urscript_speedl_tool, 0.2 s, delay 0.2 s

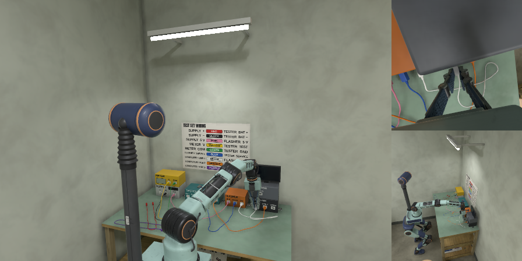R 361 717 1453, 15 99 7, 92 -11 -36, 15. Base. Camera 1510, 0 15 99, 100 3 0

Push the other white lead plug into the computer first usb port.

speedl(in_tool([-0.001, -0.070, -0.007, 0.00, 0.00, 0.00]), a=5)
rq_move(255)
set_base([0.000, -0.066, 0.01])
